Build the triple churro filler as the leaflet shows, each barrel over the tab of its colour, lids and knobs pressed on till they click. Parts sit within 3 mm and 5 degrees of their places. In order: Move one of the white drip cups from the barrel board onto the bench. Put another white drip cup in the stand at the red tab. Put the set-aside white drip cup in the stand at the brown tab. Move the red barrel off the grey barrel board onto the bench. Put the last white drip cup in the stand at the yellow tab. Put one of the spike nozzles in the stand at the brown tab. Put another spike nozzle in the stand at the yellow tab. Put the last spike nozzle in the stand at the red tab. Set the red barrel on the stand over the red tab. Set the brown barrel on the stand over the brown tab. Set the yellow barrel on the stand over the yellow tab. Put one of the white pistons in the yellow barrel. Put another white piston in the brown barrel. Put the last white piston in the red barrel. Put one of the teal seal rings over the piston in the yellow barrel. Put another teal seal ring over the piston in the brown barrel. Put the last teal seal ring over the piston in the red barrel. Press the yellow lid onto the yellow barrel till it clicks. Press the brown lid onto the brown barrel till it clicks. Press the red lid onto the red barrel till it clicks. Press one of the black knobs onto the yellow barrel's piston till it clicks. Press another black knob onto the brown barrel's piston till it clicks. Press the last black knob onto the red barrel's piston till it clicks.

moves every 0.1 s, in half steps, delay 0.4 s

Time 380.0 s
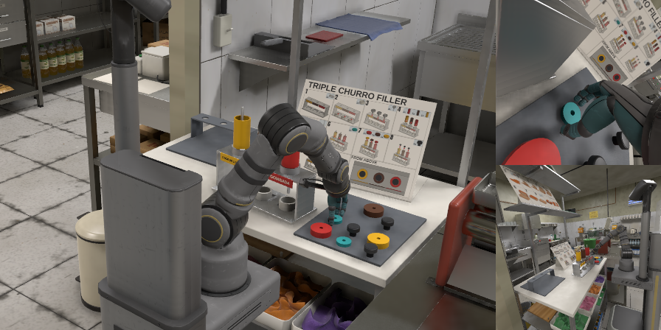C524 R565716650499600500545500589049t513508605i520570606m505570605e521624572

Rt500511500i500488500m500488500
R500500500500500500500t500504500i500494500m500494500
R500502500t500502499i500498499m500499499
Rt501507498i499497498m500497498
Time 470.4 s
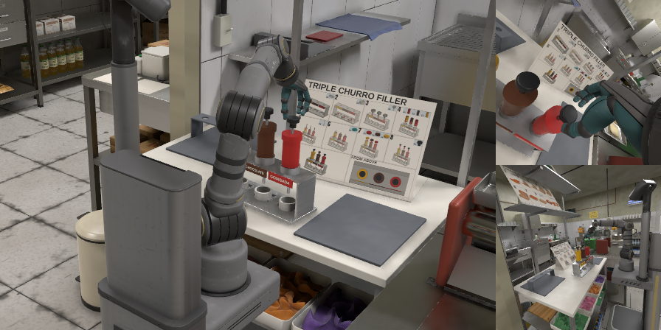C524 R533647665499600500573500568044t513511604i520567605m505567605e499616570

R461480420
R472488443e514518454
R484494467
hold
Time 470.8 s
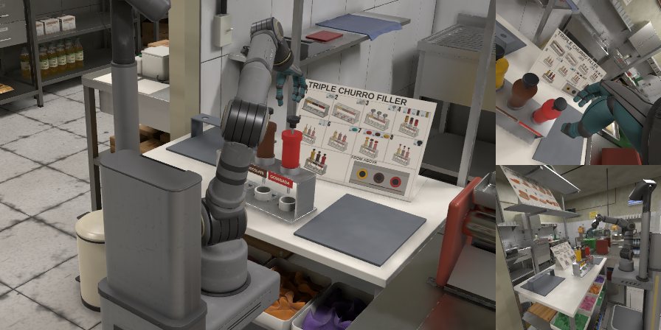C524 R528635654499600501573500568044t513511604i520567605m505567605e501617564

R498498493
hold
hold
R502500501
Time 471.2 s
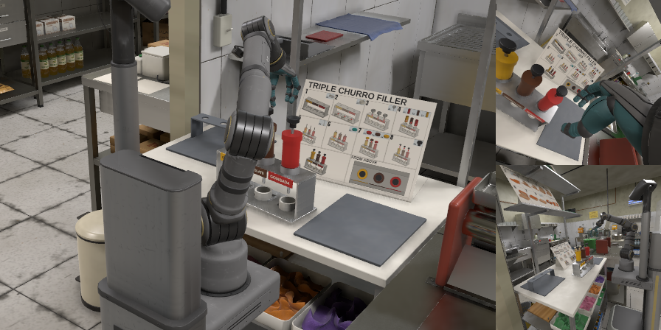C524 R524633645499600501573500568044t513511604i520567605m505567605e503621555

hold
hold
hold
hold
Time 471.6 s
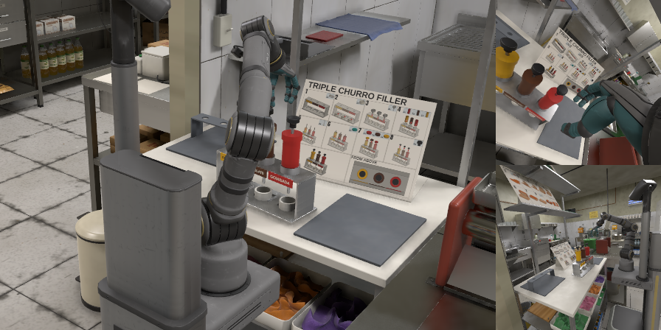C524 R523633645499600500573500568044t513511604i520567605m505567605e504621554

hold
hold
hold
hold
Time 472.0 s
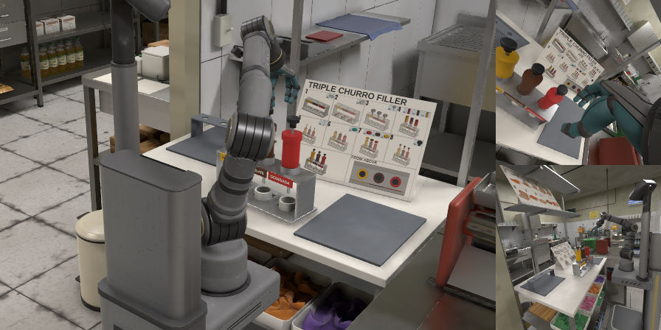C524 R523633645499600500573500568044t513511604i520567605m505567605e504621554

hold
hold
hold
hold
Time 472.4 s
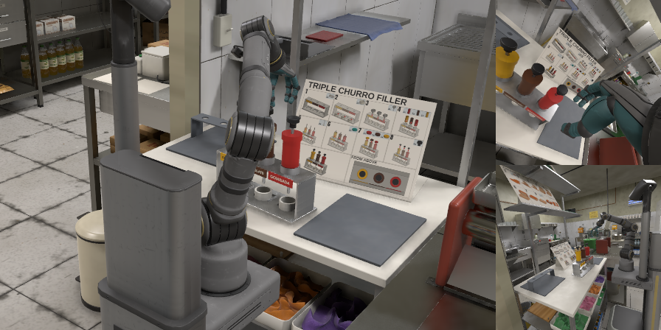C524 R523633645499600500573500568044t513511604i520567605m505567605e504621554

done
